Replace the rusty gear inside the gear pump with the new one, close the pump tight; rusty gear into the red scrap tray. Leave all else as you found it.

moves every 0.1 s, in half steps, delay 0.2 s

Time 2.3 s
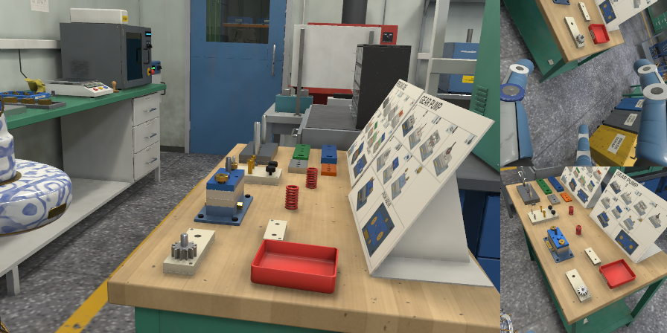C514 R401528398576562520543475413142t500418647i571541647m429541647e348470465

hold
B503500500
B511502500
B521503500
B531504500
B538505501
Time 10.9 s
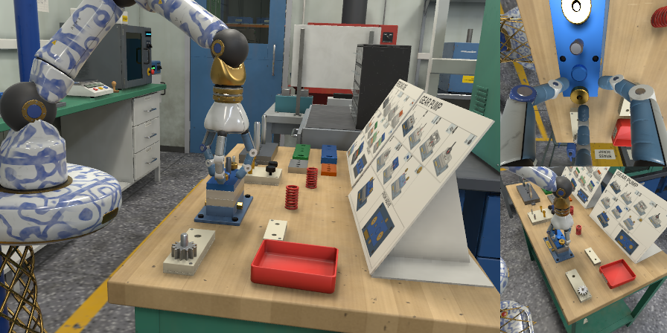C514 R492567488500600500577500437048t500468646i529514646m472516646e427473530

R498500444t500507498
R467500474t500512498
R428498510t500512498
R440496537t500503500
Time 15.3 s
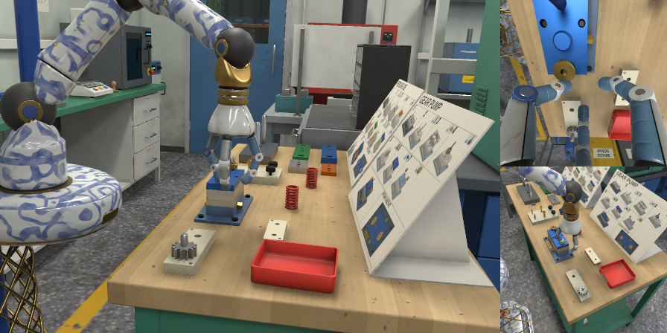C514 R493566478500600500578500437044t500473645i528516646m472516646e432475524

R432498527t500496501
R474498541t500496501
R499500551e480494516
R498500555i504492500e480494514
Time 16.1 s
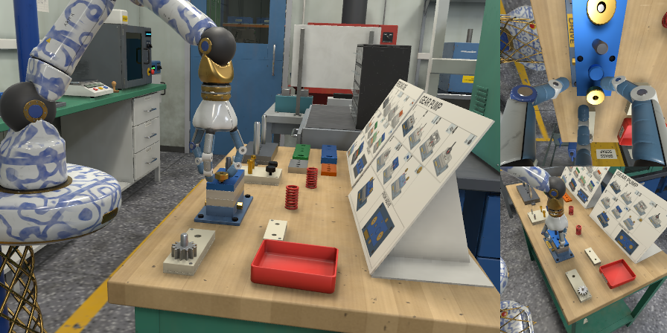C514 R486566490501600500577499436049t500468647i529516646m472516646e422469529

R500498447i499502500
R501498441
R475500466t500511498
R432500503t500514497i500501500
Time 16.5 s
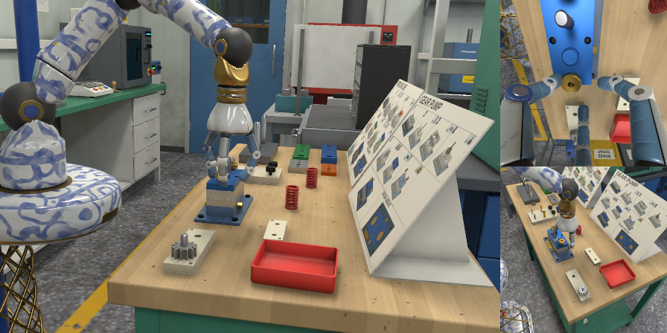C514 R492566481500600500577500437054t500458648i528515646m472516646e431475527

R433498534t500505499e438460510
R473498547t500499500
R499500551
R497498557i503496500
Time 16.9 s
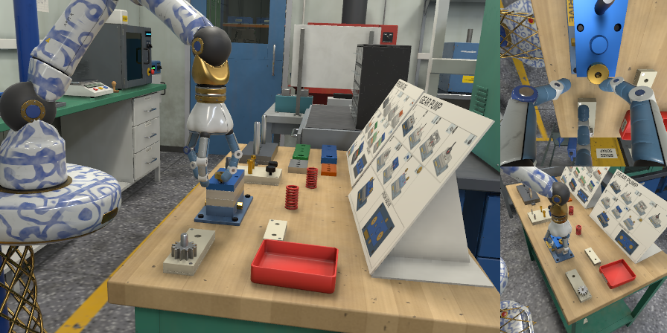C514 R482566482501600500577499436046t500471646i525520646m472516646e424470526

R527498535i506489501
R569500502i501485500
R569502467i500491499
R525502452i500497500
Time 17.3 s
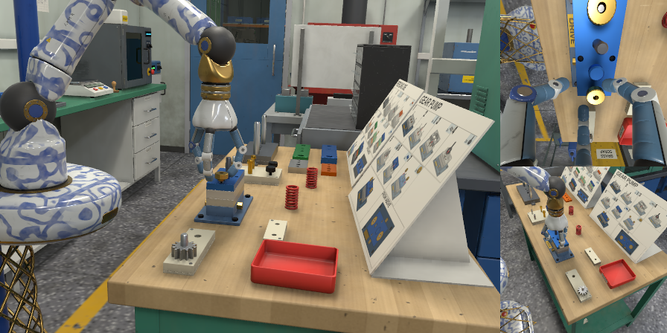C514 R486565490501600500577499436049t500469646i528520647m472516646e422469530

R500498447i499500500
R501500443e515504469
R475500466t500511498e486484480
R432498503t500514498e445460500
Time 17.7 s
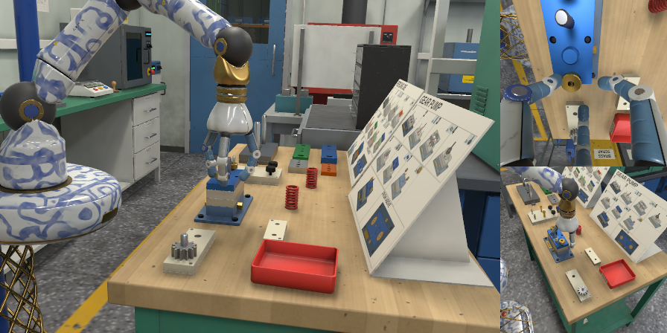C514 R492566481500600500577501437054t500458648i528515647m472516646e431475527

R433498534t500505499e440464513
R473498547t500499500
R500500551
R499500557i503496500
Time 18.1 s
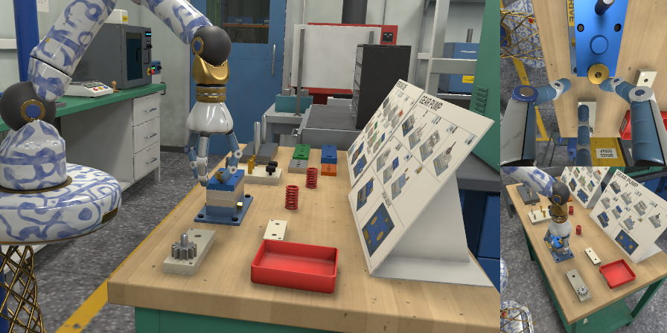C514 R482566481501600500577499437047t500471646i526521647m472516646e424469525

R527500535i506490500
R568500499i500485499
R567502466i500492499
R525502454i500497500
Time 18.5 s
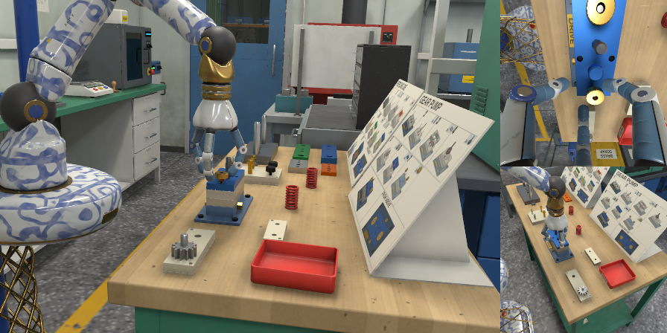C514 R486565490501600500577499436049t500469646i528520646m472516646e422470530

R500498449t500501500i500500501e517502469
R501500443t500507499
R475500466t500511498
R432500503t500513498
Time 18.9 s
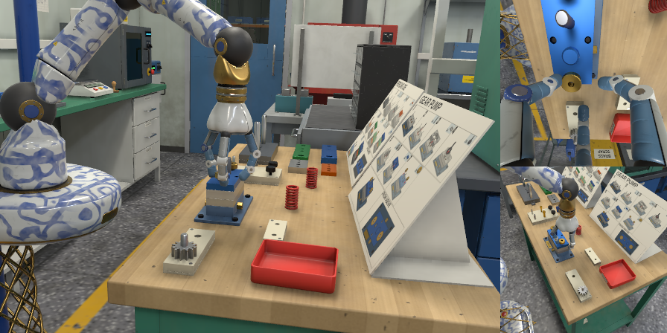C514 R492565481500600500577501437054t500458648i528515647m472516646e431475527

R433496534t500504499
R473498547t500499500
R500500553
R498500555i503496500
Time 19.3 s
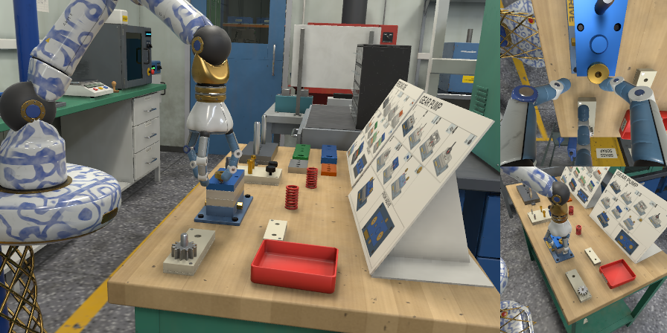C514 R482565482501600500577499437047t500471646i526521647m472516646e424469526

R527500535i505490500e514512509
R570500500i500486498e558536497
R567500466i500492499e561536485
R525502454i500497500e534516477
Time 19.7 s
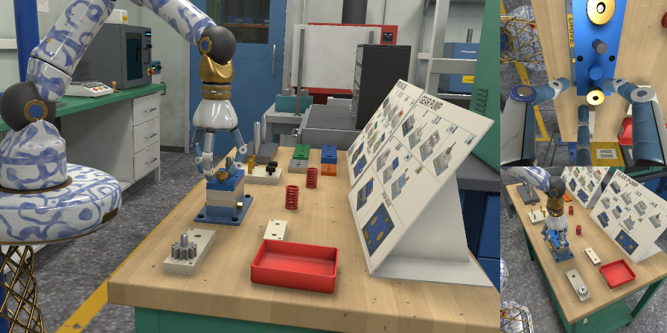C514 R486565490501600500577499436049t500469646i528520647m472516646e422470530

R500498447
R501500441i500501500
R475500466t500511498i500501500
R431500505t500513498
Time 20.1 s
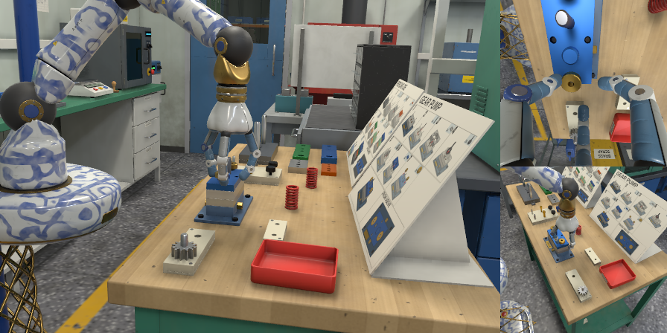C514 R492565481500600500577500437054t500458648i528515646m472516646e431474526

R432496536t500504499
R473498547t500499500
R500500551e480494516
R498500555
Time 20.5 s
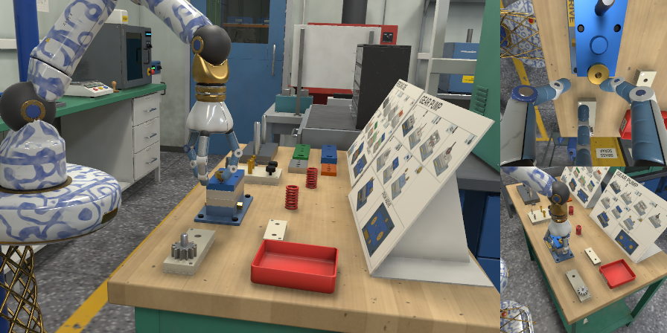C514 R482565482501600500577499437047t500470646i526521646m472516646e424469526

R527500535i506487501
R570500498i499486499
R567502466i498496499
R525502452i499500500
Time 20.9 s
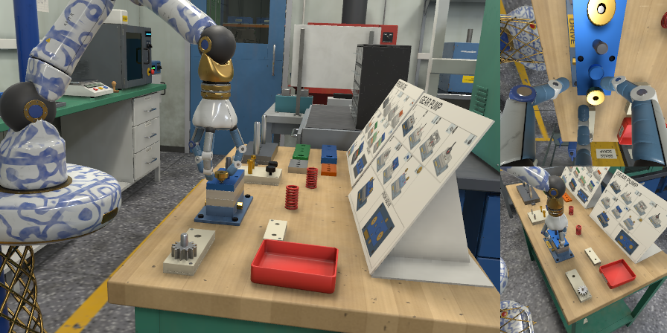C514 R486565490501600500577499437049t500469646i529517647m472516646e422469530

R500498447i499502500
R503500443
R476502470t500510498e488486483
R431500507t500510498e443460497
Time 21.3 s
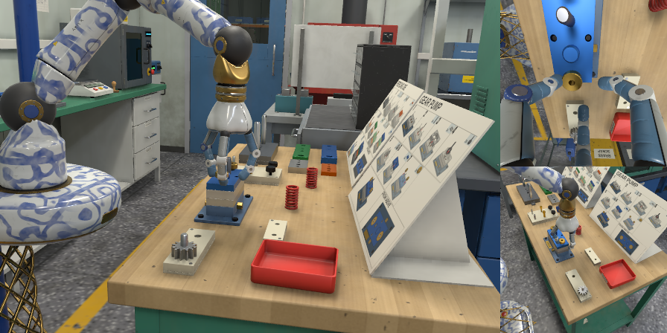C514 R491565480500600500578500437053t500460648i528516646m472516646e431475527

R431496533t500503500
R475498546t500499501
R521502542500512502500
R539502538501526502500
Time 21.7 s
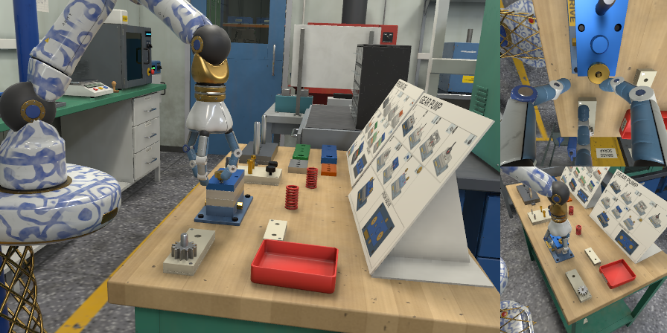C514 R482565482501600500577499437047t500470646i526520646m472516646e423469526

R530502521500524502500t500499500i501491500
R515502507i500497500
R502500500
Ri500501500
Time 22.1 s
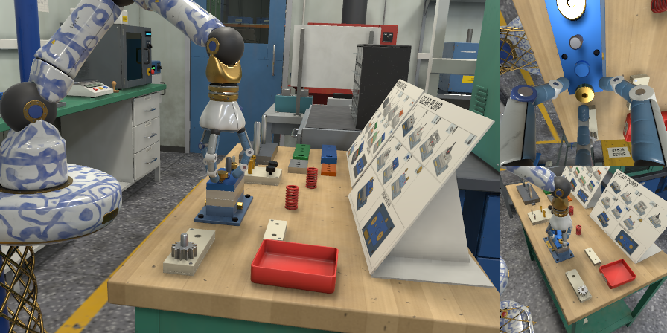C514 R488566488500600500568500427048t500468647i528516646m472516646e426472531

hold
hold
hold
R502498499
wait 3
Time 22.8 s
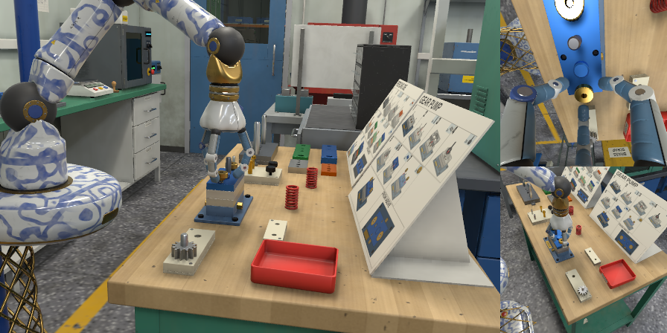C514 R488565488500600500568500427048t500468647i528516646m472516646e426473531

Rt500505500i496498500m503498500
Rt500510500i491495500m508496500
Rt500512500i490494500m510495500
Rt500508500i490494500m510494500
Rt500505500i495497500m504498500
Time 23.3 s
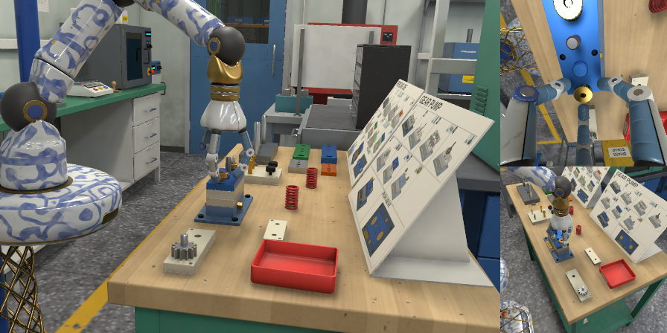C514 R488565488500600500568500427040t500473647i525514647m475514646e426473531

Rt500501500i498499500m501500500
Rt500504498i496498498m504497498
Rt500508496i491495495m509495495
Rt500507497i492496496m508495496
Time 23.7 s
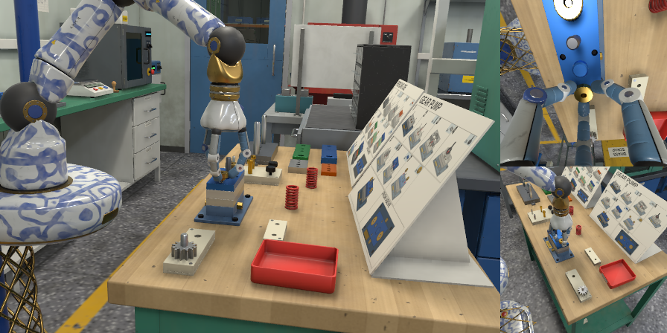C514 R488565488500600500568500427025t500480647i518510647m481511647e426473531

hold
R498498500500488500500
R500498500502456500500
R500500500502428500500e490484471
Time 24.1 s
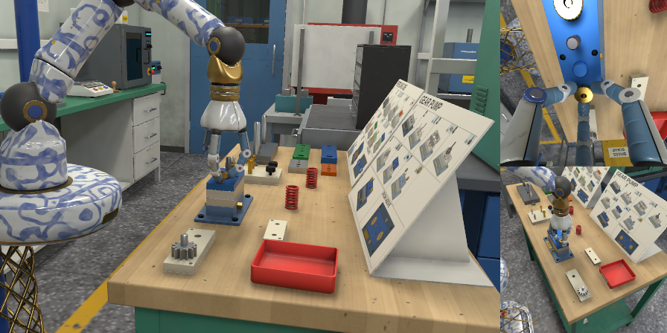C514 R488565488500600500569500427023t500481646i517510646m482510646e426473531

R500500500502414499500t500507497i491495496m509495496
R500496500500424498500t500508497i490494495m510494495
R500490500500454500500
R500482500500484500500
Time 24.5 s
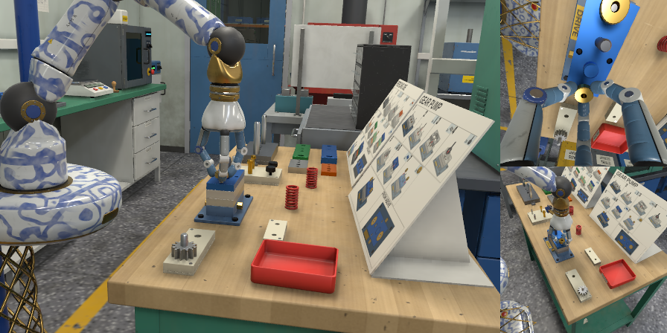C514 R488565488500600501595500469023t500481646i517510646m482510646e425470526

R500470500
R500468500500500500500t500508496i489495495
R500480500
hold
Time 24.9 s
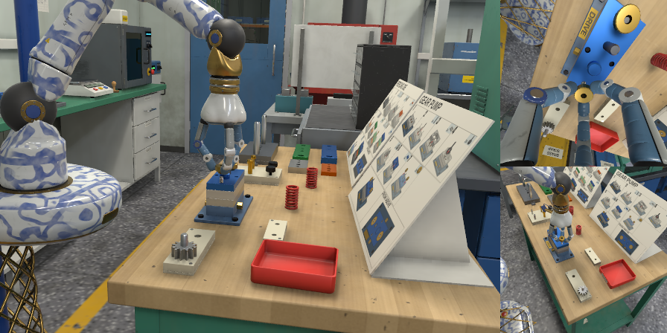C514 R488561488500600500598500482023t500481646i517509646m483510646e422468524

hold
R508506475
R518514449500502500500e542526495
R525536428500504500500e564540490
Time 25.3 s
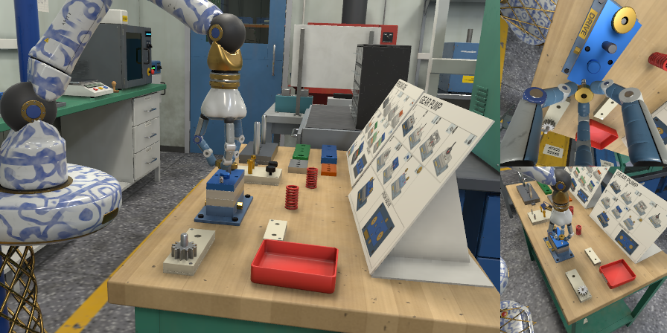C514 R488560488500600500598500482023t500481646i517510646m483510646e422468524

R526556422500504500500e578554489
R524570423500504500500e581564488
R522578431500506498500e577570487
R516578450e563566494
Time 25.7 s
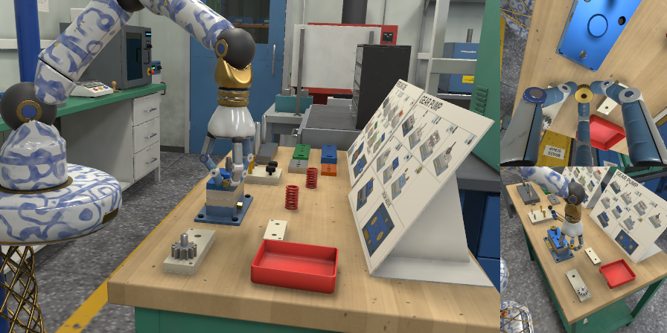C514 R493568473499600500598501480023t500481646i517510646m483510646e434476522

R509570471499504498500e545554500
R503554488
R499536496t500506498i492496496m508495496
R498516500t500502499i497499499m503498499
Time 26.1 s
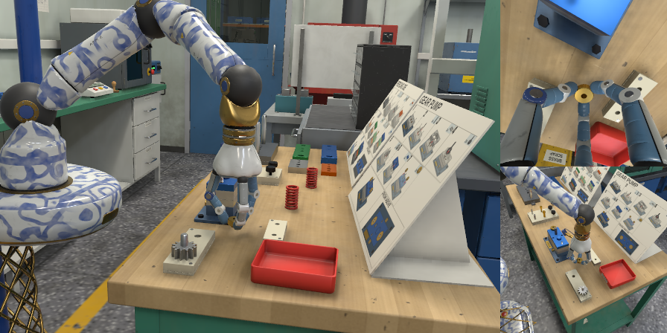C514 R496584464499600500597501477023t500481646i517510646m483510646e447489521

Rt500499500i501500500m499500500
Rt500499500i501501500m499501500
Rt500499500i502501500m499501500
Rt500498500i502501500m498501500
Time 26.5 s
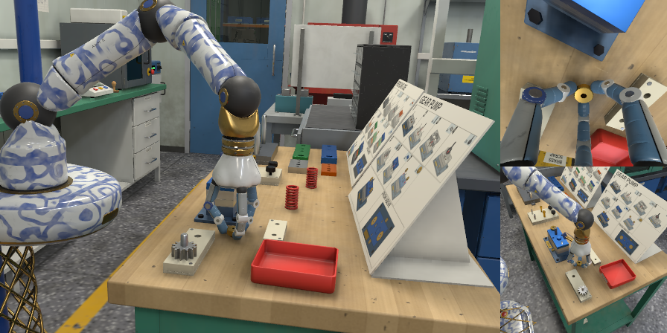C514 R496587464500600500597500477026t500479646i518510647m481511646e449491521

Rt500496500i503502500m497502500
hold
Ri502501500
Rt500499500
Rt500499500i501501500
hold
Rt500499500
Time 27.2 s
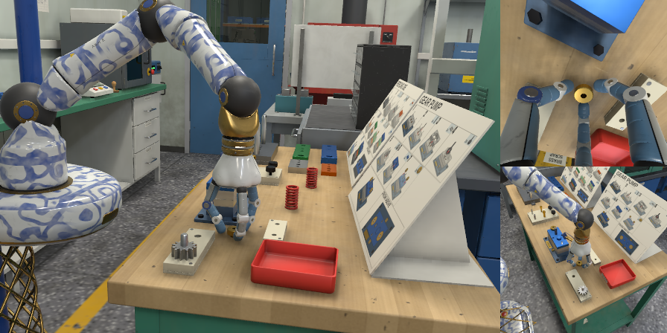C514 R496587464500600500597500477035t500475647i522513647m478513646e449491521

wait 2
R500478500
R500454502500498500500t500499500i501500500m499500500
R499430514500490500500
R499422531500480500500t500498500i502501500m498501500
R498424553500474500500
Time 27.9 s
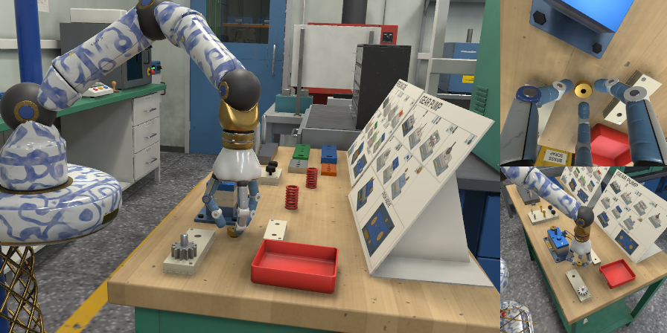C514 R496582464500600500597500477036t500474647i523513647m478513646e447489521

R494430570501470502500t500498500i502501500m498501500
R493438585501470502500
R493448591500470502500t500498500i502501500m498501500
R494456597500470500500
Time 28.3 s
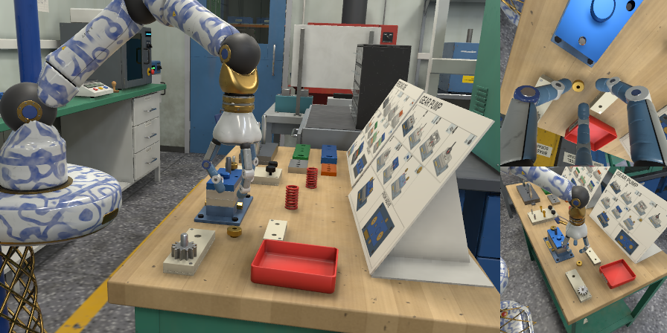C514 R496567474501600500600499495040t500472647i524514647m476514646e438481526

R493462601502470500500t500498500i502501500m498501500
R493470601501470502500
R494478599500472502500t500498500i501501500m498501500e456480523
R495494585500474500500m499501500e465486517
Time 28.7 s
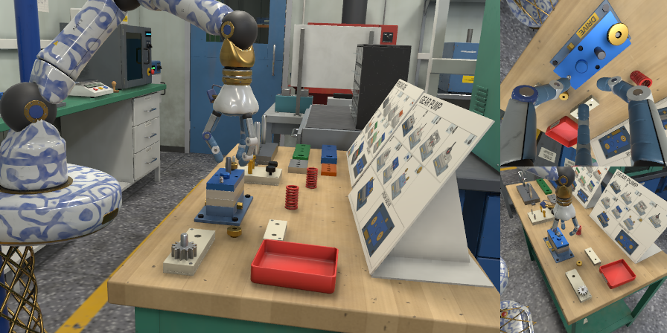C514 R494557494501600500599499516044t500470647i526515647m474515646e426474534

R493506564502480500500
R496510536502488500500
hold
hold
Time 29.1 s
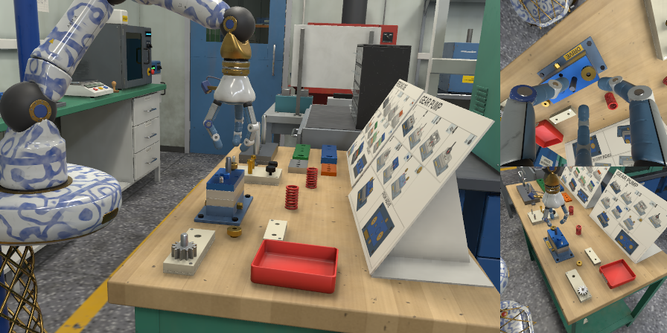C514 R492555512500600500594500534047t500468647i527516647m473516647e419471539

hold
R500522500
R498544501
R498552501
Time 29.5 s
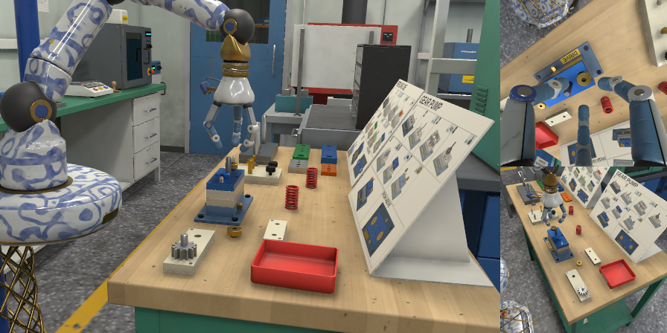C514 R492556513500600500593500536048t500468647i527516647m473516647e418471539

R496548501
R480530506
R466512513500500500500
R477502521
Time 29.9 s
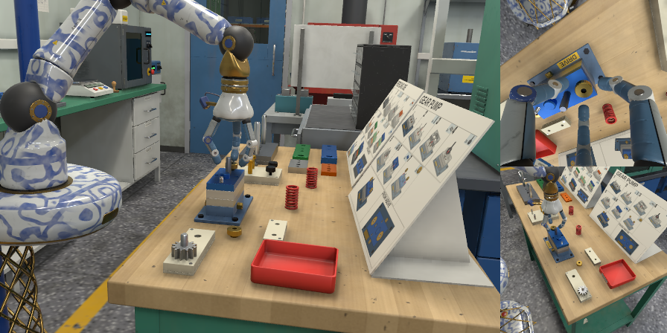C514 R492565514500600500593500535048t500468647i527516647m472516647e421474541

R500500527
R505500532m505497499
R498500534m509498499
R491500531m513497498
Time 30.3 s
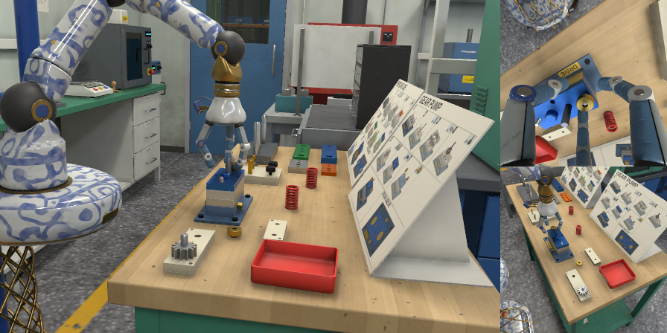C514 R488567517501600500594500535052t500468647i527516647m465517647e418473542

R495502523m515494497
R536500506m514491497
R574500488m509492498
R561500469m500499500
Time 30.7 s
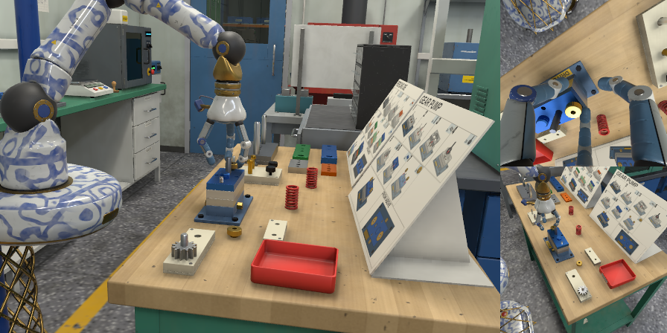C514 R488567523500600500593500536050t500468647i527516647m471520647e416473544

R519500455m495501501
R501498443500500498500m494502501
R503498435t500502500m496502501
R468500470t500508499e475474484
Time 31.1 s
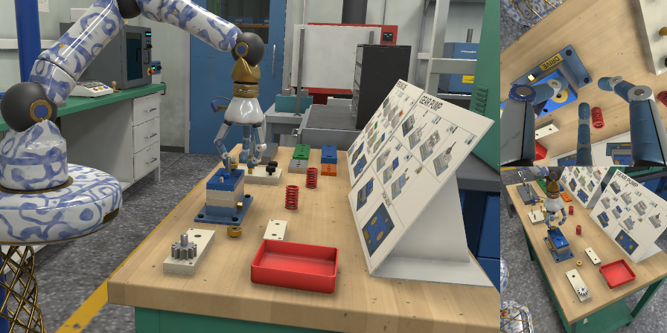C514 R497567520499600501594501535046t500466647i527516647m477514646e425478544

R423498513t500505499e435456495
R438496537e443468507
R481498547t500500499
R502500554t500499500
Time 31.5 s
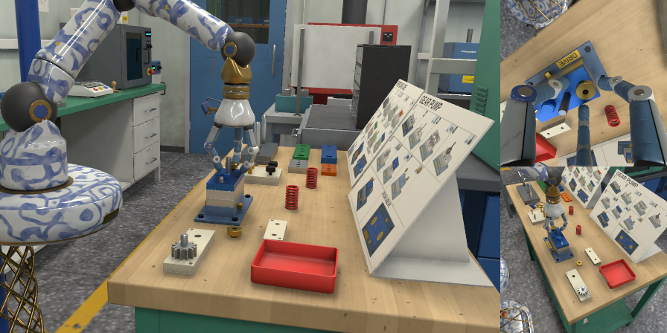C514 R490567513500600501594500535047t500468647i527516647m473516647e421473541

R502500554m509499499
R536502529m516496498
R574502492m517493497
R560502463m506498499
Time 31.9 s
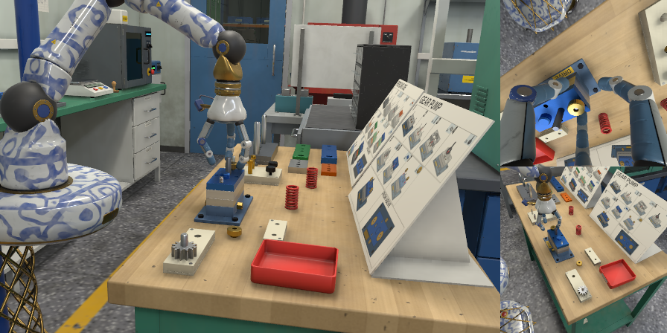C514 R488566522500600500594500535056t500468646i527516647m461522648e416473544

R518500451m499500500
R499496442
R503498435
R470500470t500507499
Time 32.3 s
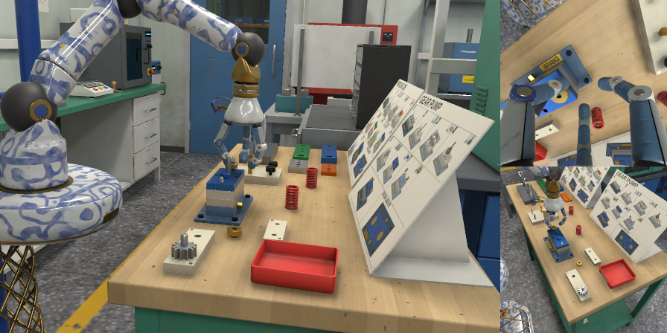C514 R497567520499600501594501535046t500467647i527516647m475515646e425478544

R425498514t500505499m499501500e437458498
R438496537t500501500e441468505
R481498547
R502502554
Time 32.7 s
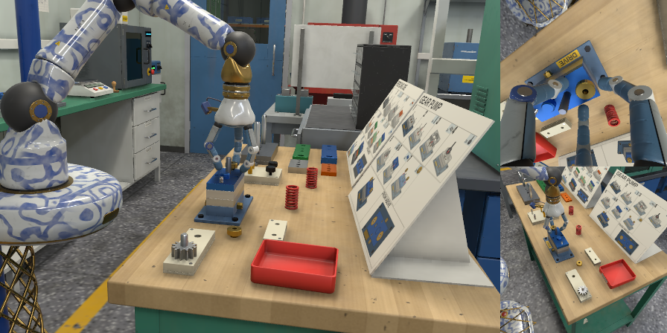C514 R490567513500600501594500535047t500468647i527516647m473515646e421473541

R502500554m509499499
R537500527m516496498
R574502492m517492497
R560502464m506498499
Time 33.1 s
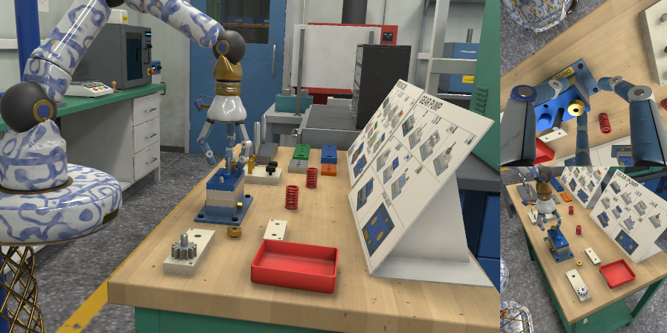C514 R488566522500600500594500535056t500468647i527516647m461522648e416473544

R519500451m500500501
R501496443m497501501
R503498435
R470500470t500507498
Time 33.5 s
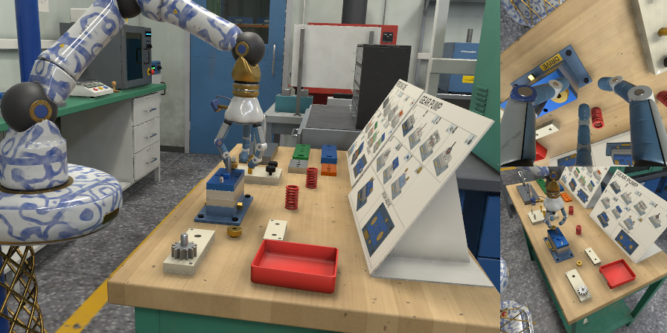C514 R497567520499600501594501535046t500467647i527516647m475515646e425478544

R426500512t500505499
R436496537t500501500e443468505
R481498547e473490512
R502500554e488502518
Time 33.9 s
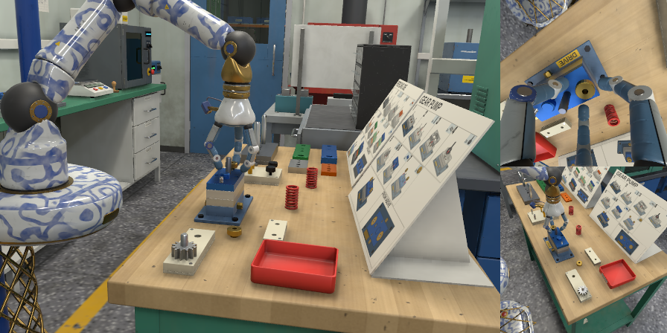C514 R490566513500600501594500535047t500468646i527516647m473516647e421474541

R502500554m509499499e492506519
R536502529m516496498e528524513
R574502492m517493497e566540501
R562502463m506498499
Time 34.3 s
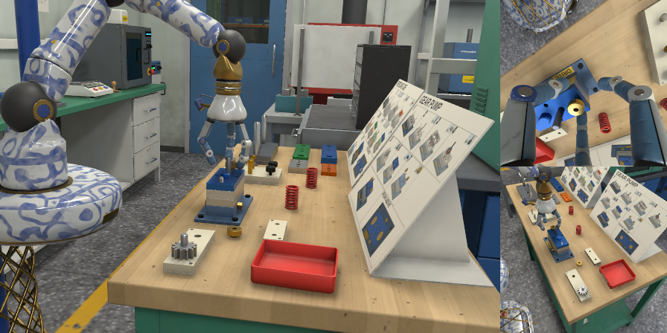C514 R488566522500600500594500535056t500468647i527516647m461522648e416473544

R519500451m500501500
R499498442m497501501
R503498435
R470500469t500507498m498500500
